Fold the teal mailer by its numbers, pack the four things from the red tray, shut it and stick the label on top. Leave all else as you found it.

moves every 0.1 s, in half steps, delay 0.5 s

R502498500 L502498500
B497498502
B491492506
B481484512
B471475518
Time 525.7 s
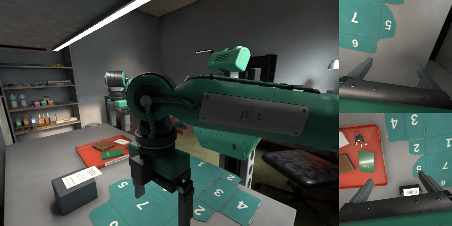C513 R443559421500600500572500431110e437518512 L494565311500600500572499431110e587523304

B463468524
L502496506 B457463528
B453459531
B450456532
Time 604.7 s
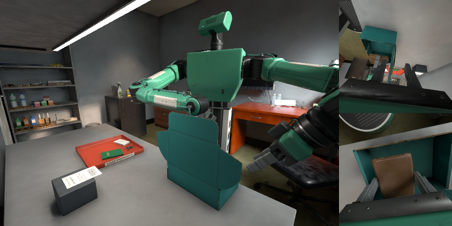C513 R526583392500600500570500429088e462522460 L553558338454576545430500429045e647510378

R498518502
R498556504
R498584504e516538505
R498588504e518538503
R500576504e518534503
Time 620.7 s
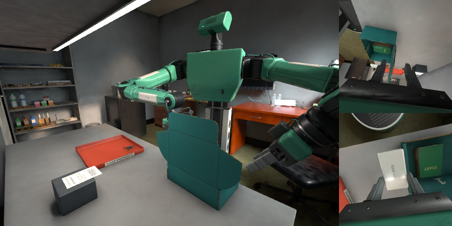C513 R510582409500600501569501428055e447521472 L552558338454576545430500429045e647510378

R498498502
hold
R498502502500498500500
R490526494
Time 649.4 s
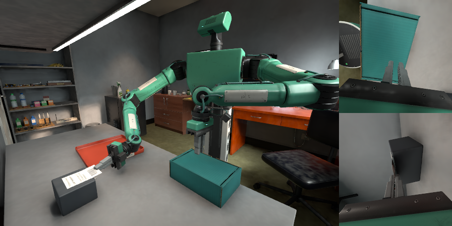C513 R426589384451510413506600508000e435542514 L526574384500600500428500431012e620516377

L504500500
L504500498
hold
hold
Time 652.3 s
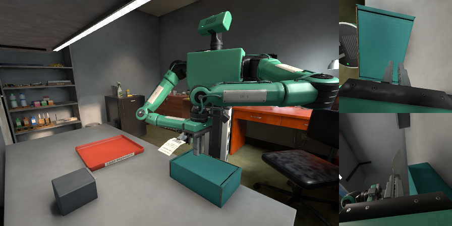C513 R515577419448500414500600500000e464571507 L526575383500600500428500431012e620516377

R531500475
R512500494
hold
hold
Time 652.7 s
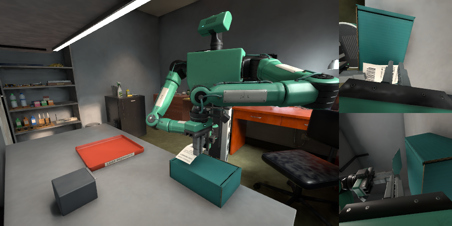C513 R534578402448500415500600500000e483574491 L526575383500600500428500431012e620516377

hold
hold
R498498502
R496498504
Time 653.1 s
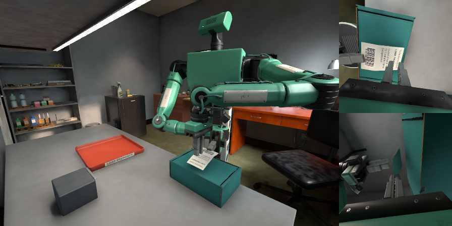C513 R540578397448500414500600500000e488575489 L526575383500600500428500431012e620516377

hold
hold
hold
R506506506
R510516510 L500504502500500500497
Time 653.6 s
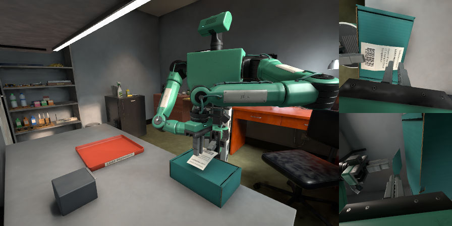C513 R540578397449500414500600500000e487575489 L526575383500600500428500431012e620516377

R508524508 L500530504
R502524504 L500558504500500500497
R498516502 L500570504e494528508
L500562502
L500546504
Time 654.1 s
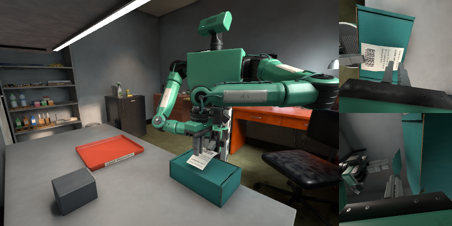C513 R541579398449500414500600500000e488575489 L526575383500600500428500431012e620516377

L500530502
L500516502498500500497
hold
L500516502
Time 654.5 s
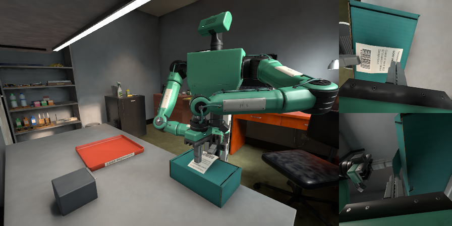C513 R541583398448500414500600500000e489576490 L527586383500600501428500431001e619521379

hold
R502496504500500502513
hold
hold
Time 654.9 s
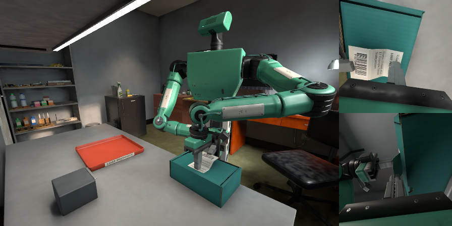C513 R541583398449500414500600500000e489576490 L526590383500600499428499431000e619522379

hold
R500498504
R509498520
R519498537
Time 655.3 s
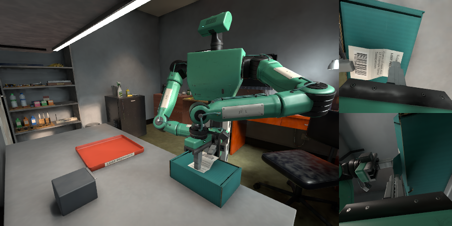C513 R541583398449500414500600501013e489576490 L526590383500600499428499431000e619522379

R526498549e510510512
R526496549
R512486556e499514528
R496478562500500498514e494524558 L502512504
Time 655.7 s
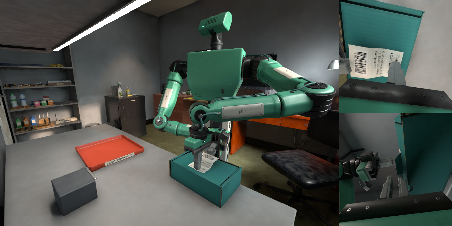C513 R542583399449500414500600500013e489576491 L526590383500600499428499431000e619522379

R480472565e491530580 L502494506
R474468563498500500528e483522573 L508476512
R468464561 L527472531
R464464557498500502516e466502549 L546486544
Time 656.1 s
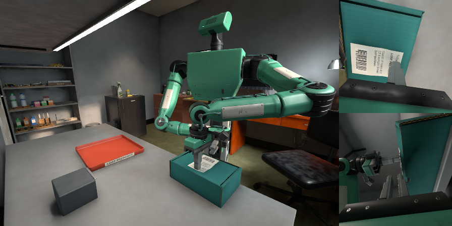C513 R547582409449500414499600500013e491579495 L526590383500600499428499431000e619523379

R464468553e466500549 L537514537
R466470547500502500500e467496539 L517534519
R477480529 L502528506
hold
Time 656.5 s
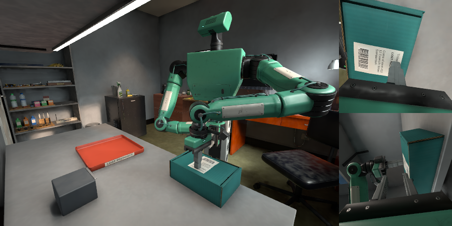C513 R542576423449500414500600500045e487583509 L529587386500600500428500431000e621521379

L504490504
R500500500 L508474508
L525472525
L542488543
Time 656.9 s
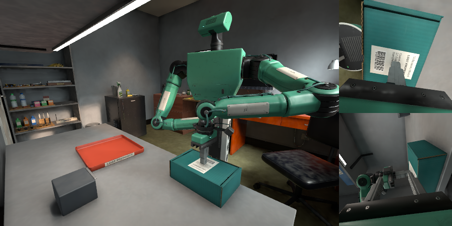C513 R536570432449500414500600501061e481583517 L534590391500600500428500431000e625523379

L535516537
L517534517
L502530504
L498514502
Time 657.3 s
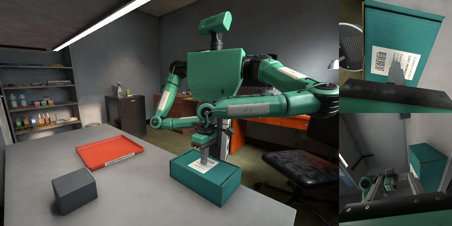C513 R536570432448500414500600500061e481583517 L535587391500600500428500431000e628522379

hold
hold
L500512502
L500504502
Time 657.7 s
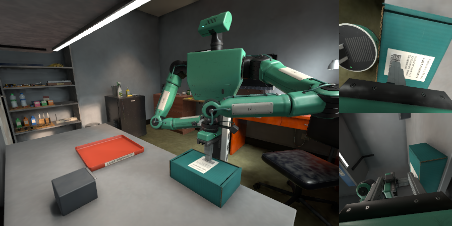C513 R536570432448500414500600500061e481583517 L541591397500600500428500431000e631524380

L502464502e504476492
L510418502500500500510
L534398499
L564414498500500500522
L592436493
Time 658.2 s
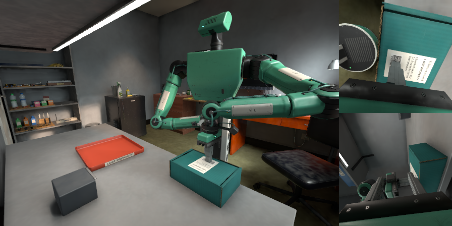C513 R536570432448500414500600500061e481583517 L541591397500600500428500431000e631524380

L608454492500500500523
L616460492
L616462492500500498518
L608464494
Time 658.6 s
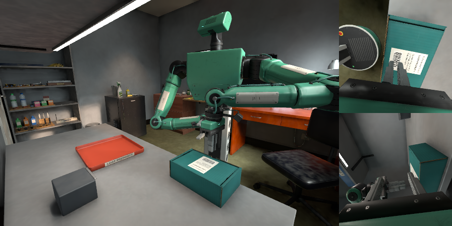C513 R536570432448500414500600500061e481583517 L547574396500600500428500430030e639515377

L590470495
L554482498e555474524
L518492499e518486507
hold
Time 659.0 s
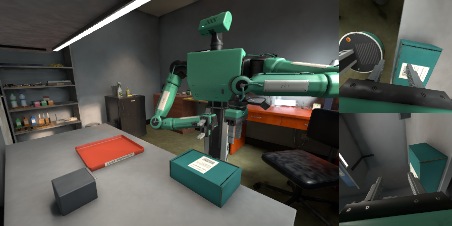C513 R536570432448500414500600500061e481583517 L571565394499600500428499430070e663509382

hold
L500500504
hold
L500498506
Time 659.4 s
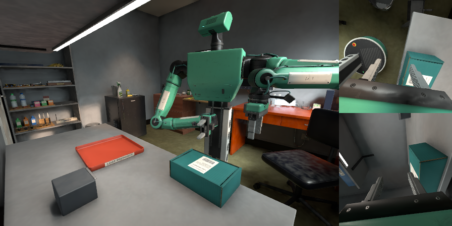C513 R536570432448500414500600500061e481583517 L583561393500600500428500430070e676504388

L498498506
hold
hold
hold
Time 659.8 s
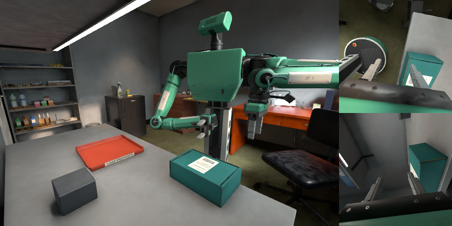C513 R536570432448500414500600500061e481583517 L583561393500600500428500430070e676504388

hold
hold
hold
hold
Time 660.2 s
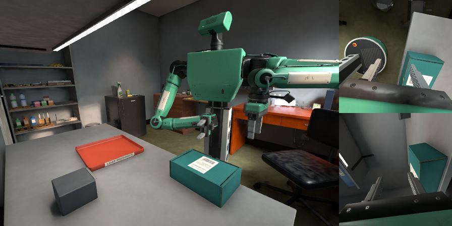C513 R536570432448500414500600500061e481583517 L583561393500600500428500430070e676504387

hold
hold
hold
hold
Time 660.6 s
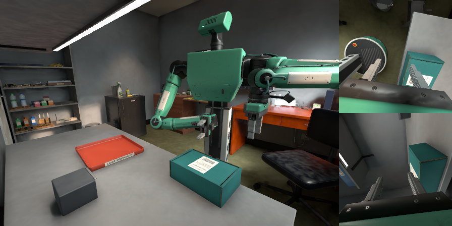C513 R536570432448500414500600500061e481583517 L583561393500600500428500430070e676504387

hold
hold
hold
hold
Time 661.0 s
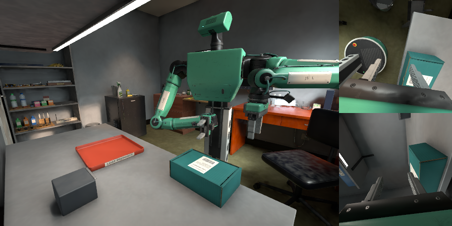C513 R536570432448500414500600500061e481583517 L583561393500600500428500430070e676504387

done
